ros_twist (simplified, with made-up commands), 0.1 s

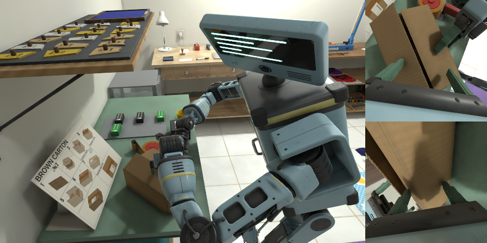R 440 -75 82, 20 83 -52, -32 -45 -84, 81. L 458 16 140, 16 -45 -88, -95 -32 -1, 110. Base. Camera 325 745 802, 7 -85 -51, -100 -6 -4

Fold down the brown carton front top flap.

right_twist: {linear: {x: 0.000, y: 0.000, z: 0.000}, angular: {x: 0.00, y: 0.00, z: 0.00}}
right_gripper: {position: 0.080}
left_twist: {linear: {x: 0.002, y: 0.013, z: -0.076}, angular: {x: 0.00, y: 0.00, z: 0.00}}
left_gripper: {position: 0.110}
cmd_vel: {linear: {x: 0.000, y: 0.000}, angular: {z: 0.00}}
